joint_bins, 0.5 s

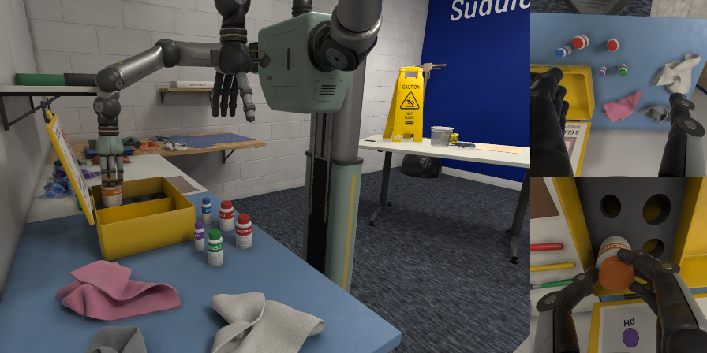R joints 95 27 -119 73 -62 10 47, 642 -216 126, 7 3 -100, -3 100 3, 40, tips 0 -32 145, 23 7 147, 0 25 146, -23 18 146. L joints 135 46 -112 136 -77 30 86, 379 202 362, -1 1 -100, 0 100 1, 126, tips 0 76 145, 23 -74 147, 0 -74 147, -23 -74 147. Torso joints 774. Base. Camera 670 853 412, -48 -83 -28, -87 49 1

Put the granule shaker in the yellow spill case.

123 127 127 124 132 126 127 51 128 128 128 128 128 128 128 128 128 128 128 128 128 128 128 128 128 128 128 255 128 128 128 128 128 128 128 128 128 128 128 128 128 128 128 128
